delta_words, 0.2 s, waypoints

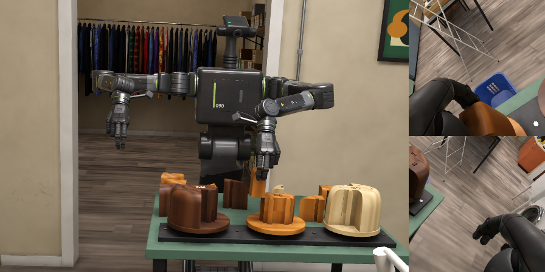R -279 361 1591, 0 100 0, 5 0 -100, 70, tips 15 4 125, 24 89 126, 7 89 125, -9 40 66, -22 39 60. L 202 407 1429, -3 100 1, -3 -1 100, 41, tips 15 -18 124, 24 -74 125, 6 -74 125, -10 -43 55, -22 -42 50. Base. Camera 623, 1 20 98, 100 -5 0

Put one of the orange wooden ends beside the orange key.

R right 0 open 1t500500500i500500500r500499499l500500500 L down 5 close 15t504457484i498523493m499522492r500501500l501501501 B500500500
